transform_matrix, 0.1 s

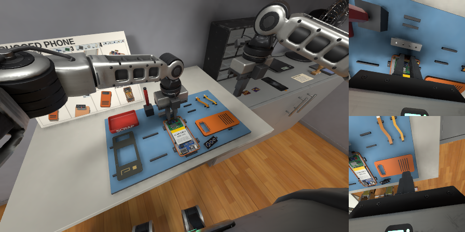R 408 -329 140, 0 0 -100, 16 -99 0, 0. L 457 -98 32, 0 0 -100, 16 -99 0, 15. Base. Head -15 47. Camera 117 -20 411, 65 -17 -74, -26 -97 0
right matrix: 0.987 0.158 -0.001 0.408 0.158 -0.987 0.000 -0.329 -0.001 0.000 -1.000 0.140; gripper: 0.000
left matrix: 0.987 0.159 0.003 0.457 0.159 -0.987 0.001 -0.098 0.004 0.000 -1.000 0.032; gripper: 0.015
base: 0.000 0.000 0.000
head: -0.260 0.828

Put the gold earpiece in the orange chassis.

right matrix: 0.987 0.158 -0.001 0.408 0.158 -0.987 0.001 -0.329 -0.001 -0.001 -1.000 0.140
left matrix: 0.987 0.159 0.004 0.457 0.159 -0.987 0.001 -0.098 0.004 0.000 -1.000 0.030; gripper: 0.011
head: -0.262 0.828
